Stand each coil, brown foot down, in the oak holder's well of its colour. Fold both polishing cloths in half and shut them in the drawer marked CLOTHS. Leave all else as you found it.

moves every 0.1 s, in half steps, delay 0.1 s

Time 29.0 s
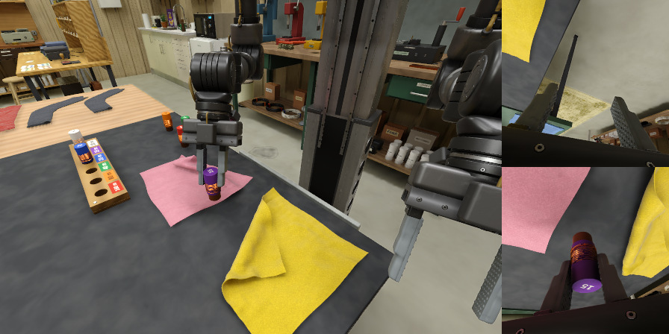C535 R476573341492591458598500481029e495535440 L546563279473587458584500446066e603534365

R421446541500526500500
R400476551500530502500
R387496559501532504500
R387500559501532504500
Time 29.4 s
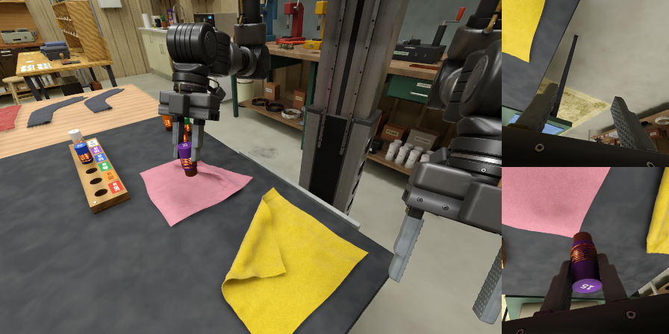C535 R462564349486591460594499465029e498535440 L546563279473587458584500446066e603534365

R385500559502534504500
R385502559502534502500
R385500559502536502500
R387500559500536502500
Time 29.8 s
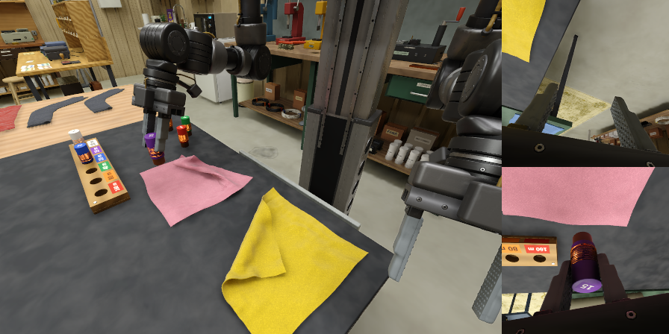C535 R440564360477591465584501446029e498535440 L546563279473587458584500446066e603534365

R385498559500536502500
R385500561500536502500
R387500561500536500500
R387500559500534500500
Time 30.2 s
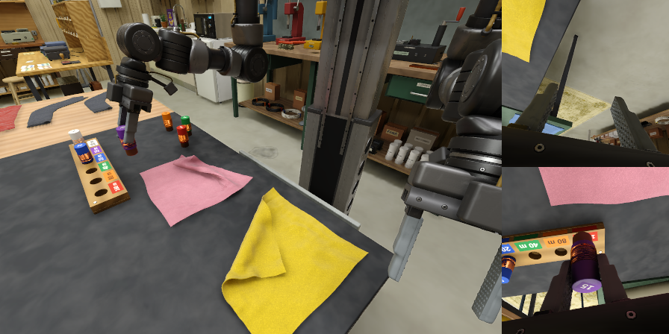C535 R419564372469591471569501428029e495535436 L546563279473587458584500446066e602534365

R389500559500534500500
R391500559500534500500
R387500563500534500500
R389500561498530500500
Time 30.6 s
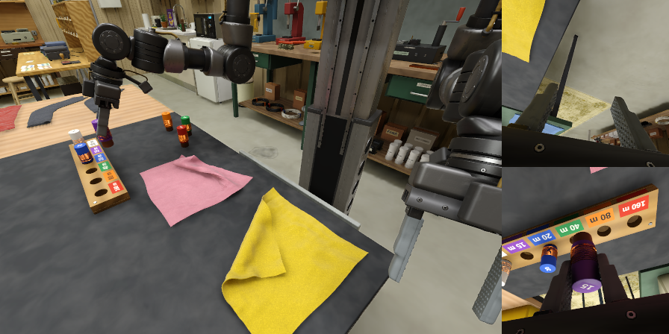C535 R398564383463591479551500414029e485534432 L546563279473587458584500446066e603534365

R389498561498528500500
R391498559498528500500
R391502559500526500500
R398512555502522500500
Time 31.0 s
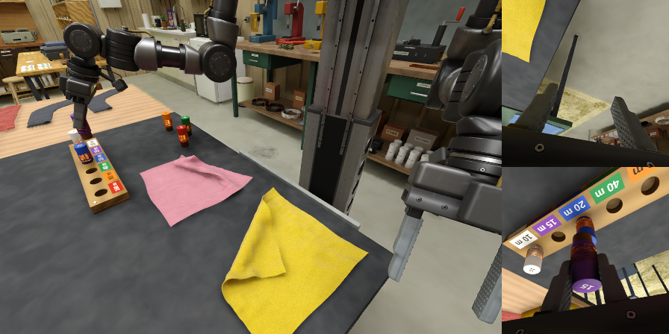C535 R377564395460591485534499406029e473532427 L546563279473587458584500446066e602534365

R427540542
R461566523
R489576507
R500564500500500502500
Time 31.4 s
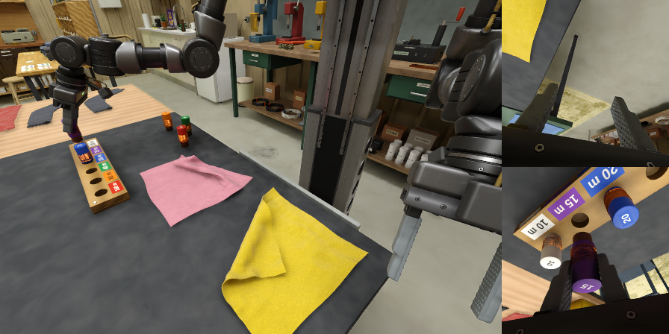C535 R364572402460591488527499404029e462528426 L545563279473587458584500446066e602534365

R504538498
hold
R500502500
hold
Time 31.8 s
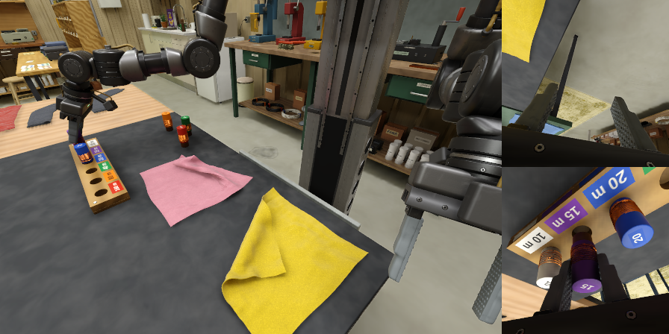C535 R365579402459590488527500404029e463528426 L546563279473587458584500446066e603534365

hold
R502502498
R502506498
R502510498
R500512500
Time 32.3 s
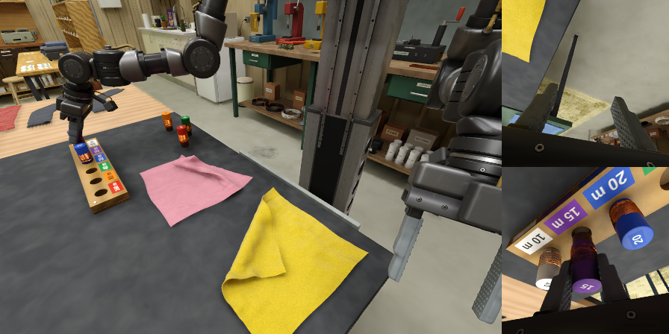C535 R365579402459591488527500404029e463528426 L546563279473587458584500446066e603534365

R500510500
R500510500
R500510500
R500512500
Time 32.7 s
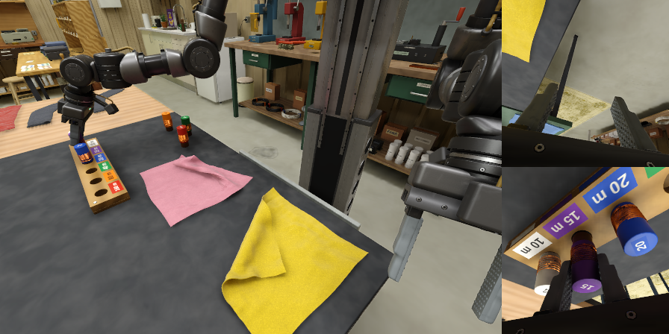C535 R365582402459590488527500404029e463528426 L546563279473587458584500446066e603534365

R500512500
R500512500
R500512500
R502512500
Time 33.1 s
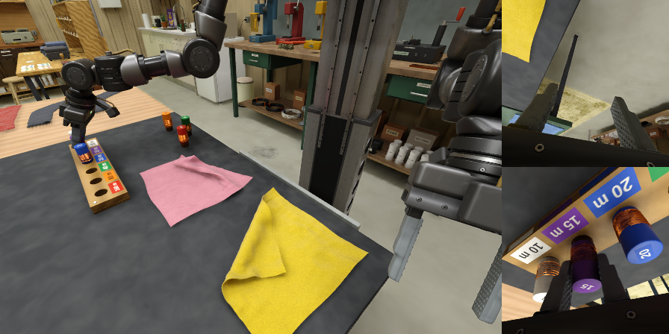C535 R365584402459591488527500404029e463528425 L546563279473587458584500446066e603534365

R500510500
R500510500
R500512500
hold
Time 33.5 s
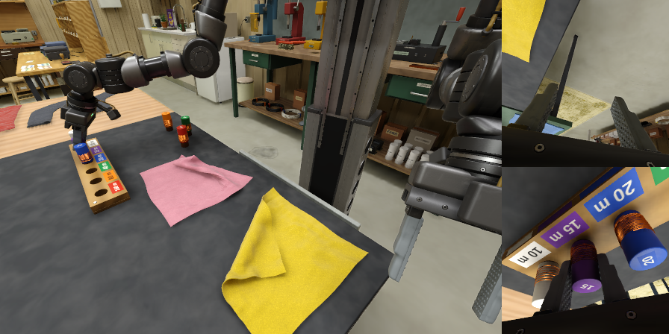C535 R365585402459590488527500404029e462528425 L546563279473587458584500446066e603534365

hold
R498502500
hold
hold
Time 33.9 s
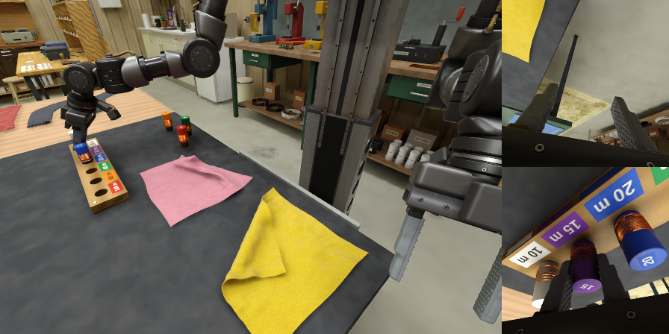C535 R365585402459590489527500404029e462528425 L546563279473587458584500446066e603534365

hold
hold
hold
R500502500500500500513
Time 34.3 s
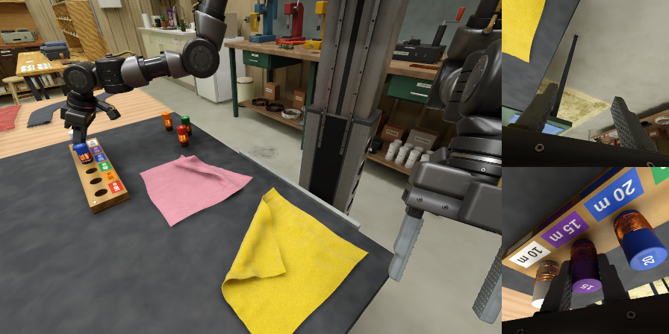C535 R365585402459590488527500404029e462528425 L546563279473587458584500446066e603534365

hold
hold
R500502500
R500498500
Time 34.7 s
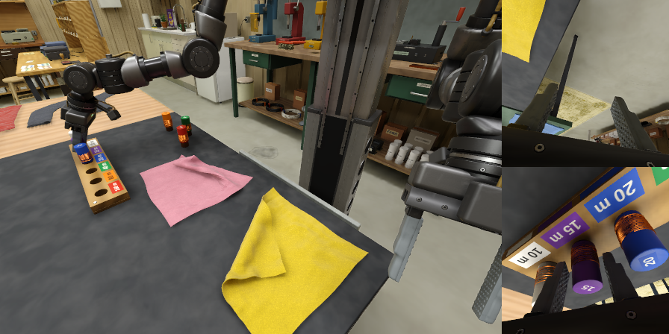C535 R365586402459591488527500404042e462528425 L546563279473587458584500446066e603534365

R504480499
R506456501
R514430500502496502500
R528418498502492502500
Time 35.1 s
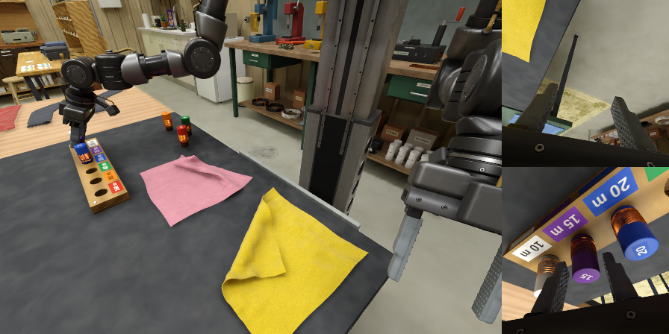C535 R365581402459590488527500404042e463528426 L546563279473587458584500446066e603534365

R559432490502488504500
R590458482501484504524
R612486477501482504500
R618500475501480504500
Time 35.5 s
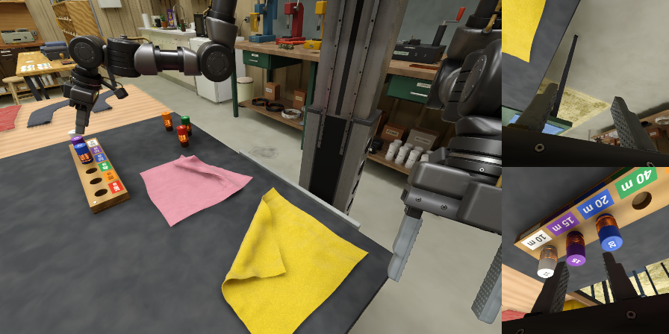C535 R378569400458590486535502406047e472531429 L545563279473587458584500446066e603534365

R620508474501478504500
R621510472501478504500
R619508472499478504500
R621508472499478504500
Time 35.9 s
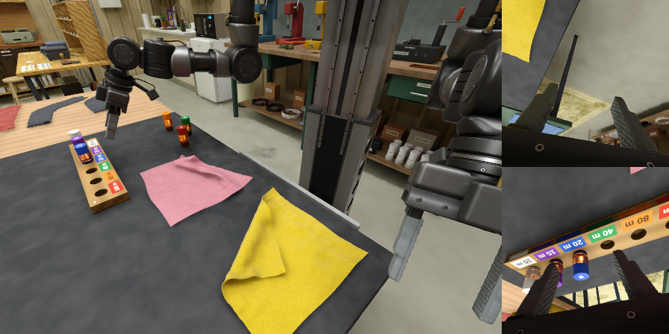C535 R400570394457588481547504412066e491535435 L546563279473587458584500446066e603534365

R621508472496476502500
R619508472494476503500
R612508473494478501500
R600506477494480501500e573482535
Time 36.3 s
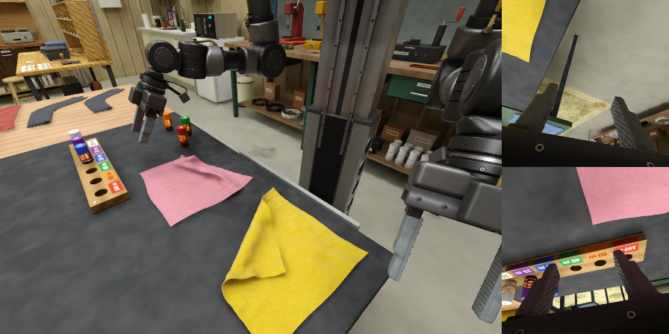C535 R423572389459587472560503420066e509534443 L546563279473587458584500446066e603534365

R580506480496484501500e546484542
R562504484496488499500e533488534
R537504489496492499500
hold
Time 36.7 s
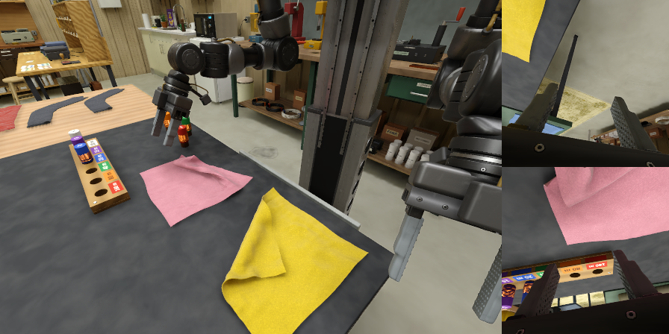C535 R437573386462586466568501426066e520531450 L546563279473587458584500446066e603534365

hold
hold
hold
Re491500511
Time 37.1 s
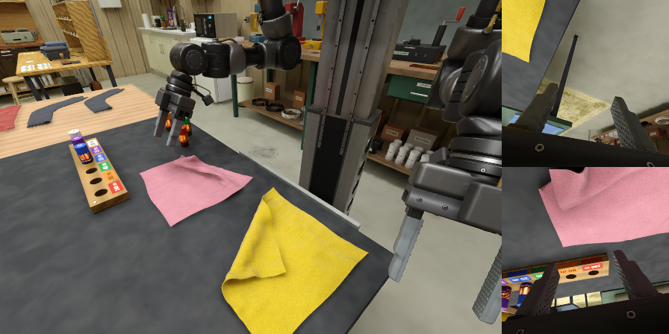C535 R438573385463586465569500427066e522530450 L546563279473587458584500446066e603534365

Re481502525
hold
hold
hold
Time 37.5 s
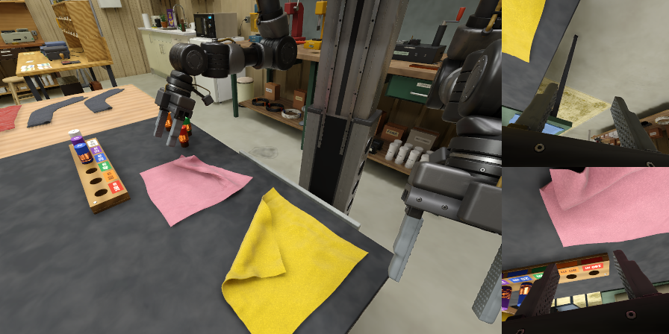C535 R438573385463586465568500427066e519530453 L546563279473587458584500446066e603534365

hold
B499500498
B494500487
B487500468
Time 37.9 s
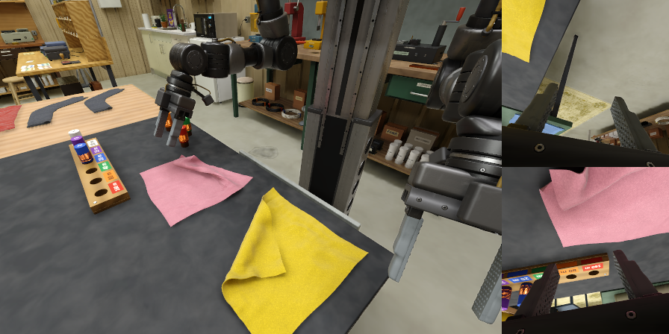C535 R438573385463586465568500427066e519530453 L545564279473587458584500446066e603534365

R501498506 L498498502 B479501449
B474502437
B473502435
B476501442
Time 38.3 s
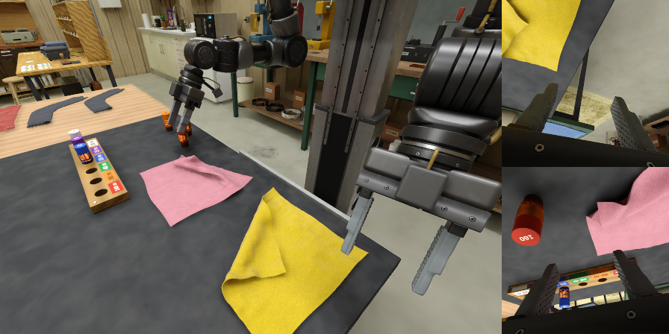C535 R441573405459586469559500420066e530530463 L534563286468587462577500436066e602534365

B482501458
B490500477
hold
R498502496 L500502498
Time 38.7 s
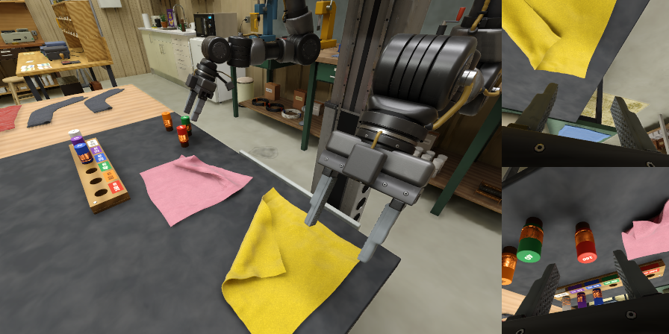C535 R447572426455586475549500413066e542530472 L524563296464587466568500427066e601534364

R498502496
hold
hold
hold
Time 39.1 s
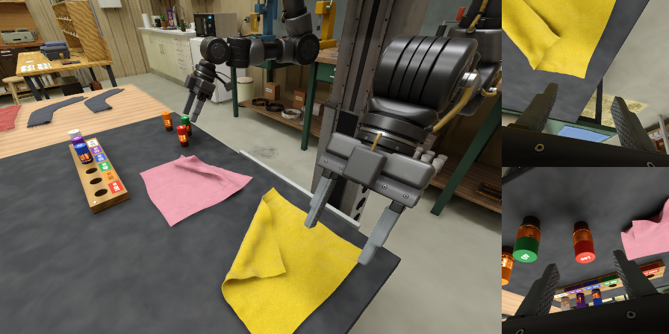C535 R446573425455586475549500413066e541530472 L525563296464587466569500427066e601534365

hold
hold
R487520496500500500483
R475542491
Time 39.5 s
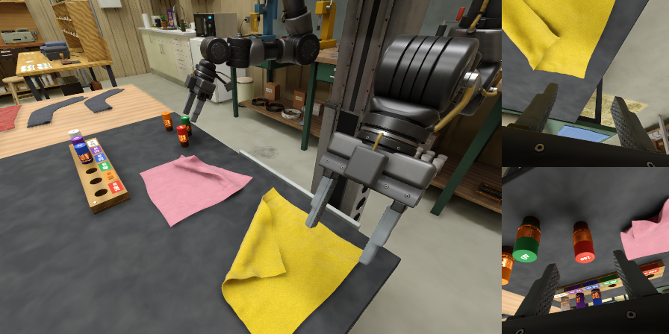C535 R446573425455586475549500413066e541530472 L525563296464587466569500427066e601534365

R464558487
R464560485
R470552486
R478540489
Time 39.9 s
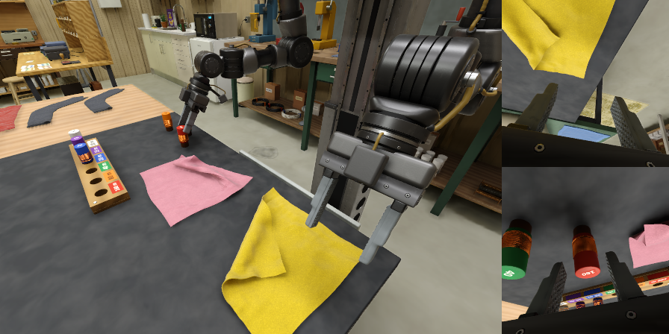C535 R440583423455586475549500413049e536532470 L525563296464587466569500427066e601534365

R489522491
hold
R500500500
R500498502500500500477
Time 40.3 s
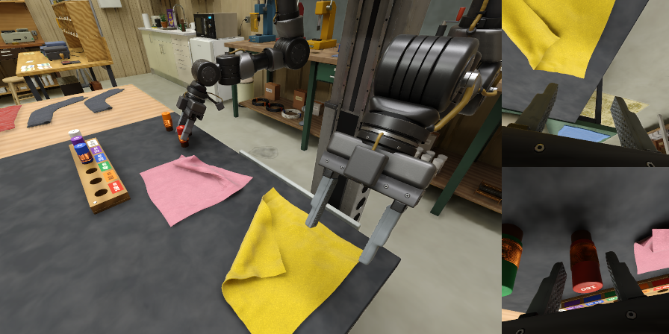C535 R438588421455586475549500413049e533533468 L525563296464587466569500427066e601534365

hold
R500500500
hold
R500496500
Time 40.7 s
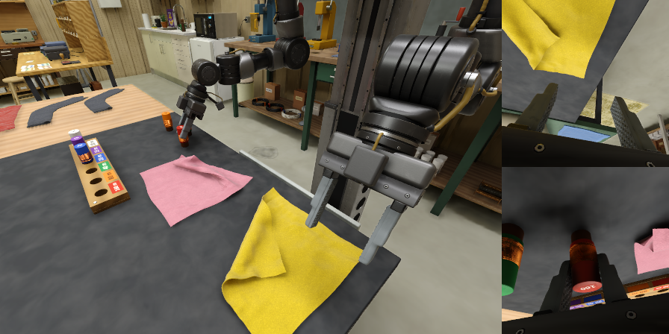C535 R438587421455586475549500413030e533533468 L525563296464587466569500427066e601534365

R500478500
R498456496500500500496
R489440477500496500500
R480438454500492500500
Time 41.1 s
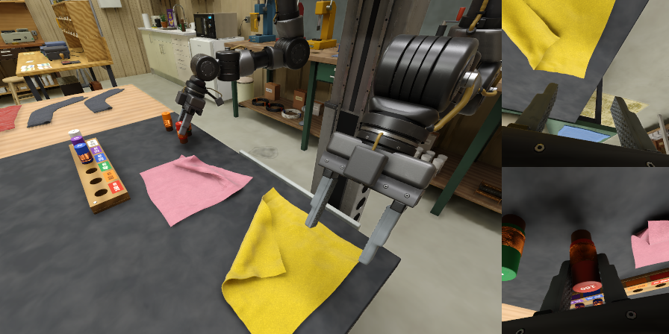C535 R438582421455586475549500413029e533533468 L525563296464587466569500427066e601534365

R464458424500488500500
R453480403498488498500
R448498392498486498500
R447500390498486498500
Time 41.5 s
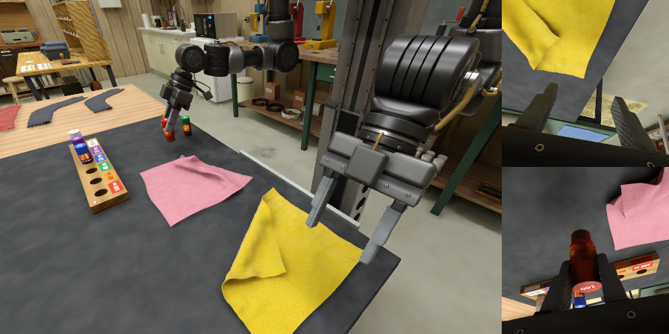C535 R430575406458586471555499417029e523534463 L525563296464587466569500427066e601534365

R450500392500486500500
R448498392500486502500
R448498392500486502500
R448498392500486502500
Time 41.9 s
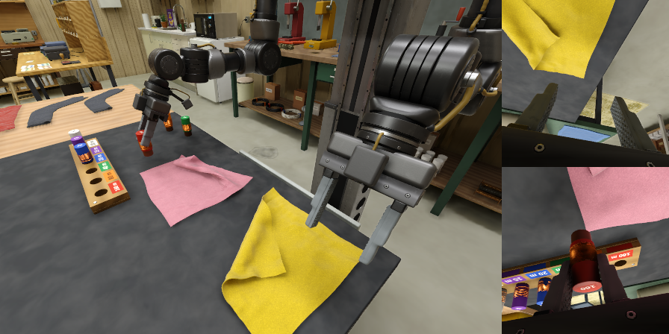C535 R420576386460586467563499422029e506534452 L525563296464587466569500427066e601534365

R448498392500486500500
R448498394502488500500
R453498401500490500500
R458502411500492502500
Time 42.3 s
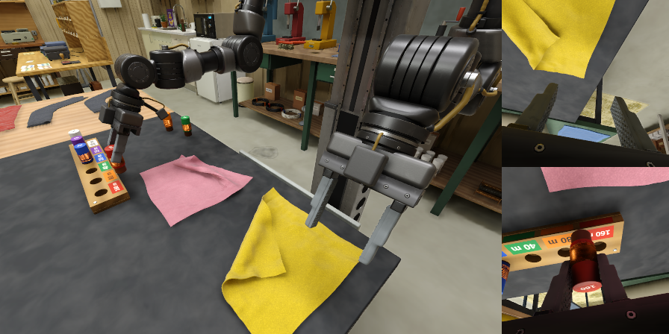C535 R410576366463586465569500428029e491528438 L525563296464587466569500427066e601534365

R469512433
R480520454500498500500
R491518479
hold
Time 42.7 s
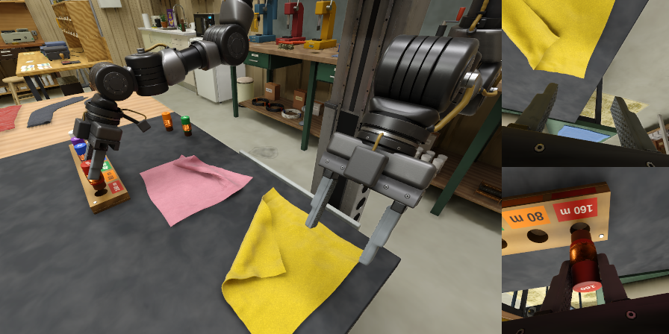C535 R404578354464586464571500430029e481521427 L525563296464587466569500427066e601534365

hold
hold
hold
R500502500
R500506502
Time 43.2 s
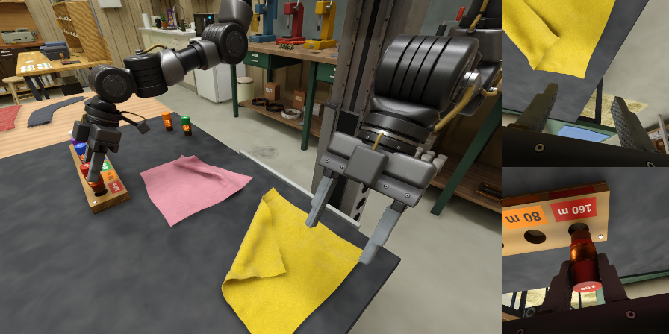C535 R404579353464586464571500430029e480520426 L525563296464587466569500427066e601534365

R499508504
R499510504
R498510502
R500512500
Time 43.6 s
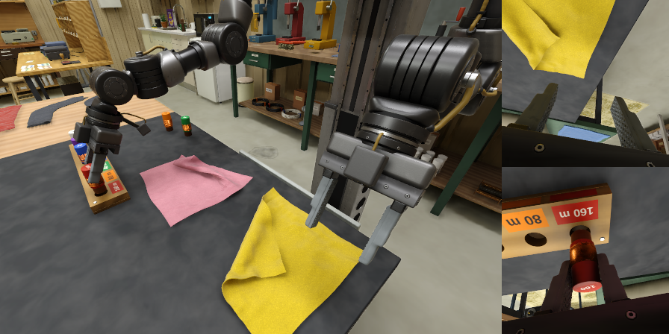C535 R404580354464586464571500430029e480520426 L525563296464587466569500427066e601534365

R500512500
R500512500
R500512500
R502512500
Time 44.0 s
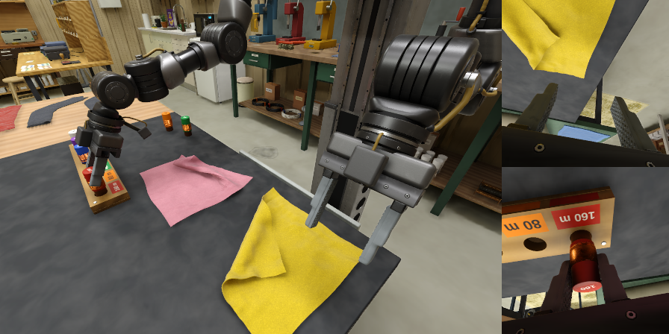C535 R404582354464586464571500430029e480520426 L525563296464587466569500427066e601534365

R500512500
R500510500
R500512502
R500510500
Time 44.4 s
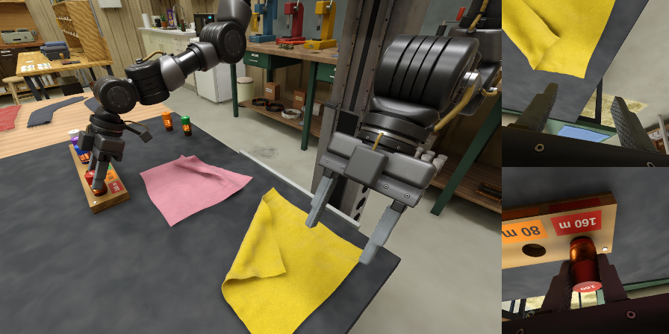C535 R404585354464586464571500430029e479520425 L525563296464587466569500427066e601534365

R500512500
hold
hold
R498502500
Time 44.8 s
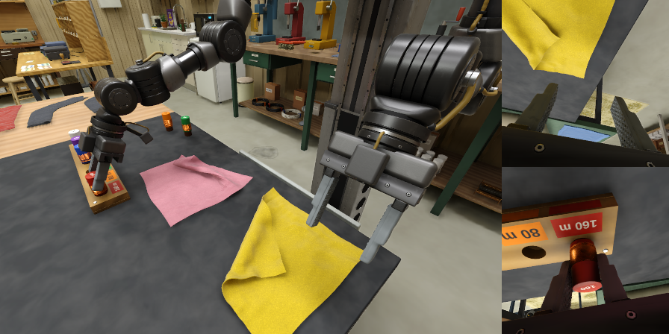C535 R404585354463586463571500430029e479519425 L525563296464587466569500427066e601534365

R500502500
hold
hold
hold
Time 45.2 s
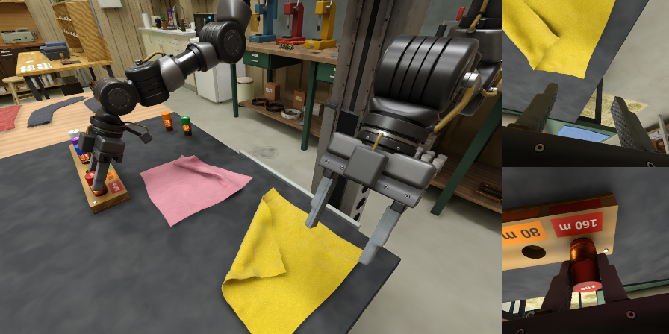C535 R404585354464586464571500430029e479519425 L525563296464587466569500427066e601534365

R500502500
R500502500500500500513
hold
hold
R500500500
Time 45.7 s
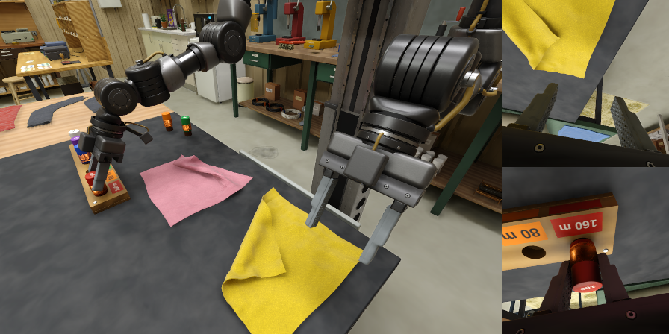C535 R404586354463586463571500430038e479519425 L525563296464587466569500427066e601534365

R502490502
R504470503
R505446507
R510424517500502498500
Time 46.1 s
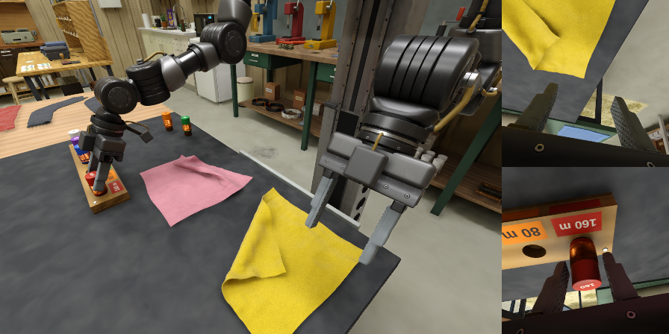C535 R404584354463586463571500430042e480520426 L525563296464587466569500427066e601534365

R517420534500504498500
R531438565499508496500
R534464578499510496500
R524486557e517522554
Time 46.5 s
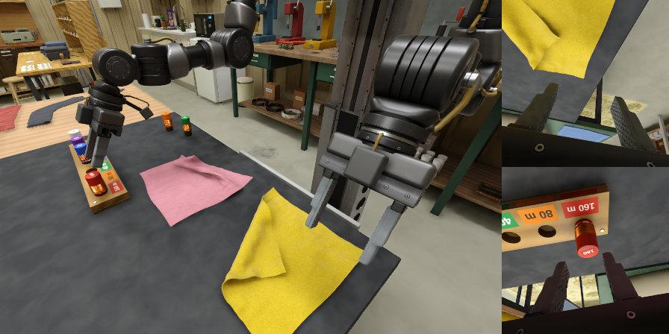C535 R406571358464586464570499428042e485525431 L525563296464587466569500427066e601534365

Re486508544
Re464500537
Re464498531
R506502515500502498524e477502537
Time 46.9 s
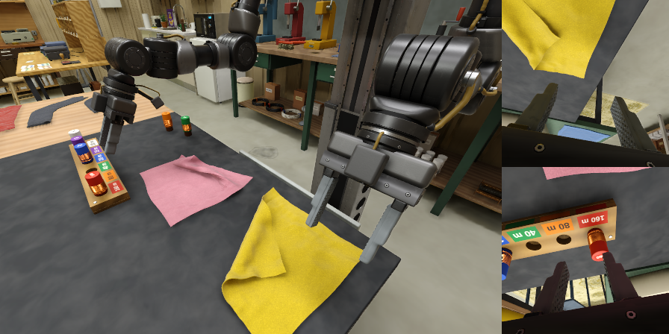C535 R410568367463586465567498426042e486527440 L525563296464587466569500427066e601534365

R525502555499508496500
R540504594499514496500
R549504613499518494500
R547504617499518494500
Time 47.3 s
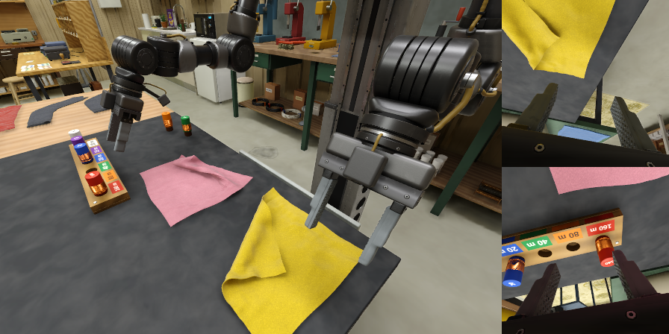C535 R414569375463587467563497423066e487530449 L525564296464587466569500427066e601534365

R547506615501520494500
R547508613501520496500
R547508613501520496500
R549506617501520496500
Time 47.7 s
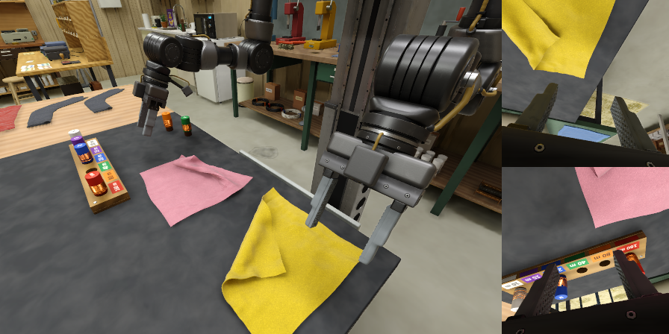C535 R423570397462588471553495415066e503534461 L525563296464587466569500427066e601534365

R547504615504520498500
R547506617504520498500
R545506615506520497500
R547508613506520497500
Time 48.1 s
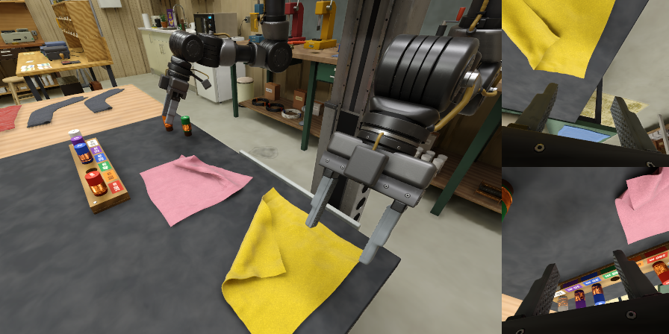C535 R432570419461589478542495409066e520535469 L525563296464587466569500427066e601534365

R541504602506518499500
R536504590506516499500
R528502573506512499500
R519502552504508499500
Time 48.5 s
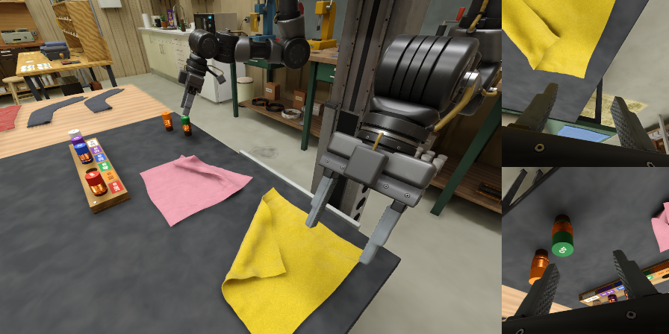C535 R441572438460590485531498405066e535532470 L525563296464587466569500427066e601534365

R508502527502504500500
R503500508
hold
hold
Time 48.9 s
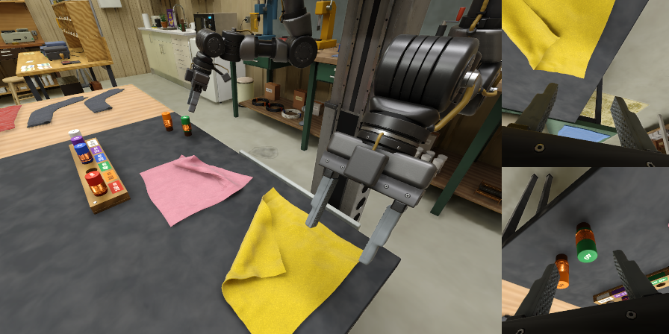C535 R444572445459591488527500404066e540531468 L525563296464587466569500427066e601534365

R488522498500500500483e475500556
R477546493
R471564494
R471566492
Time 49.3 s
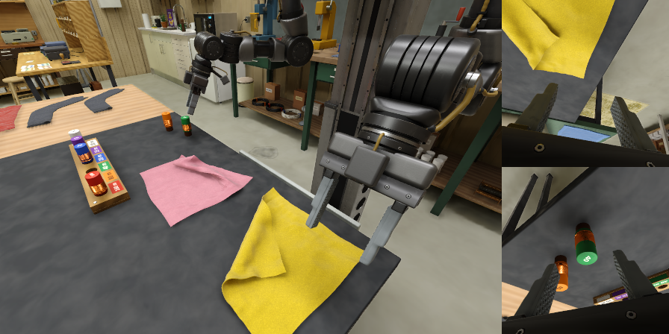C535 R442575444459591489527500404063e536531477 L525563296464587466569500427066e601534365

R475556491
R481542492
R491524495
hold
